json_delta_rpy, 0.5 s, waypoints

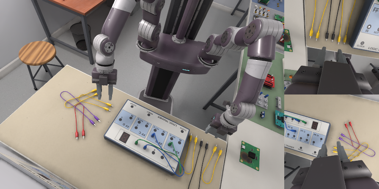R 489 -299 202, 41 8 -91, 21 -98 0, 35. L 493 227 109, 4 -2 -100, -24 -97 1, 38. Base. Camera 844 -139 806, -56 -1 -83, -20 97 12

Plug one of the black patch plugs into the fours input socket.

{"right": {"position": {"x": -0.7, "y": 0.0, "z": 0.3}}, "left": {"position": {"x": -2.4, "y": 1.8, "z": -47.2}, "rotation": {"roll": 0.5, "pitch": 2.5, "yaw": 0.0}}}
